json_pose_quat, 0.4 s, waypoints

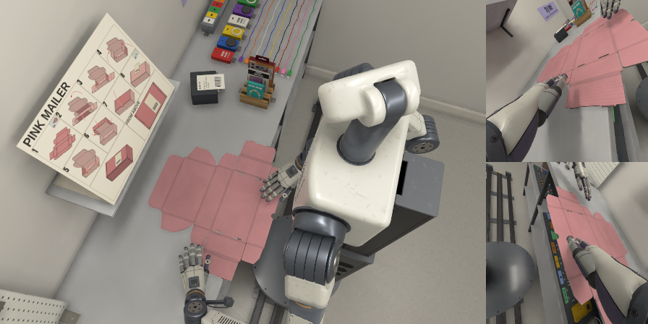R 151 -131 790, -6 -6 -100, 68 73 -8, 29, tips 55 104 74, 27 144 97, 5 153 103, -18 145 97, -40 121 88. L 352 278 765, 9 -17 -98, -49 85 -19, 29, tips 55 -104 74, 27 -144 97, 4 -152 103, -18 -145 98, -40 -121 88. Base. Camera 163 412 2122, 13 -40 -91, -94 -33 1
{"right": {"position": [0.151, -0.131, 0.790], "rotation": [0.016, -0.366, -0.930, 0.037], "gripper": 0.029, "thumb": [0.055, 0.104, 0.074], "index": [0.027, 0.144, 0.097], "middle": [0.005, 0.153, 0.103], "ring": [-0.018, 0.145, 0.097], "little": [-0.040, 0.121, 0.088]}, "left": {"position": [0.352, 0.278, 0.765], "rotation": [0.021, -0.259, 0.961, -0.093], "gripper": 0.029, "thumb": [0.055, -0.104, 0.074], "index": [0.027, -0.144, 0.097], "middle": [0.004, -0.152, 0.103], "ring": [-0.018, -0.145, 0.098], "little": [-0.040, -0.121, 0.088]}, "base": [0.000, 0.000, 0.000]}

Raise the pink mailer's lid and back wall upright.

{"right": {"position": [0.118, -0.121, 0.761], "rotation": [0.028, -0.348, -0.935, 0.066], "middle": [0.004, 0.153, 0.102], "little": [-0.040, 0.123, 0.085]}, "left": {"position": [0.451, 0.292, 0.749], "rotation": [0.028, -0.205, 0.968, -0.139], "index": [0.026, -0.143, 0.098], "middle": [0.004, -0.153, 0.103], "little": [-0.040, -0.123, 0.085]}}
